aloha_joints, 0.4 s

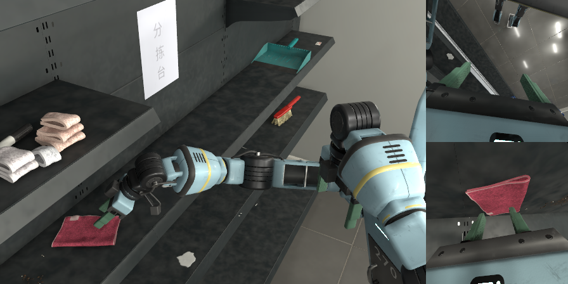R joints 110 20 -61 34 -133 69 -153, 795 -352 1167, 66 -18 -73, 27 96 0, 52. L joints 149 1 -73 80 -50 110 -87, 293 -57 1347, 0 0 -100, 0 100 0, 110. Torso joints 470. Camera 735 515 1949, -23 -80 -55, -96 27 1
[2.597, 0.009, -1.267, 1.399, -0.878, 1.918, -1.512, 1.00, 1.927, 0.352, -1.070, 0.597, -2.322, 1.197, -2.668, 0.47, 0.470]

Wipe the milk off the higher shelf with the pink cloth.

[2.597, 0.009, -1.267, 1.399, -0.878, 1.918, -1.512, 1.00, 1.907, 0.363, -1.074, 0.620, -2.325, 1.190, -2.653, 0.47, 0.470]
